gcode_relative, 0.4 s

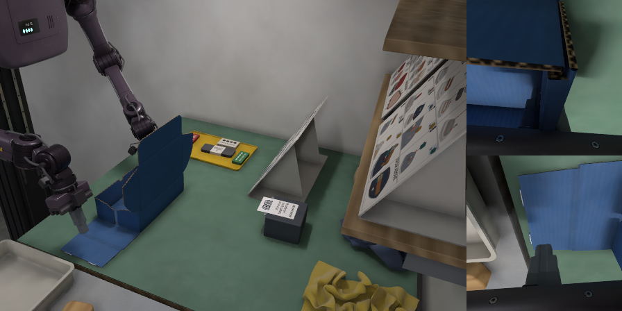R 410 -238 87, 35 -7 -94, 4 100 -6, 0. L 448 143 24, 44 -2 -90, 4 100 -1, 9. Base. Camera 1091 -860 823, -32 80 -50, 92 39 4

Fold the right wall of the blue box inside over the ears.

T1 G91 G1 X-0.8 Y-40.4 Z-56.0 A-1.1 B5.2 C0.1 S0.0
T2 G91 G1 X-0.1 Y-0.3 Z0.1 A0.0 B0.0 C0.0 S0.0
